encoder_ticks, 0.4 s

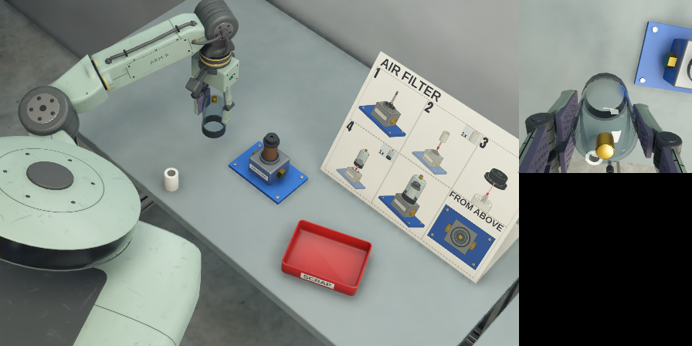R joints -46 106 76 88 -107 -104 -31, 752 -7 996, 0 0 -100, -27 -96 0, 49. Torso joints 618. Base. Camera -441 -416 2341, 61 15 -78, 31 -95 6
1525,3258,2914,3055,833,868,1699,49,618,0,0,2048

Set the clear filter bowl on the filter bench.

1498,3185,2950,3114,902,910,1945,40,618,0,0,2048
